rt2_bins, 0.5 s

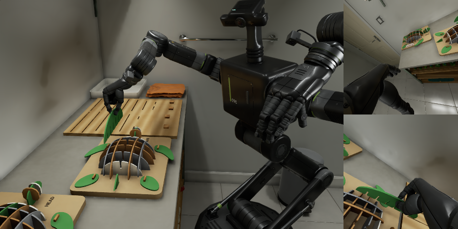R 598 -121 974, 7 -5 -100, 81 -58 9, 0, tips 15 39 124, 17 55 125, 6 44 69, -10 40 61, -22 40 55. L 378 472 1109, 0 0 -100, -100 0 0, 96, tips 15 12 123, 21 -106 124, 4 -106 125, -13 -107 122, -28 -104 102. Base. Camera 818 863 1362, -39 -84 -38, -90 43 -1

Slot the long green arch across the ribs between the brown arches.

0 119 201 132 128 128 128 255 128 128 128 128 128 128 128 128 128 128 128 128 128 128 128 128 128 128 128 128 128 0 128 128 128 128 128 128 128 128 128 128 128 128 128 128 128 128 128 128
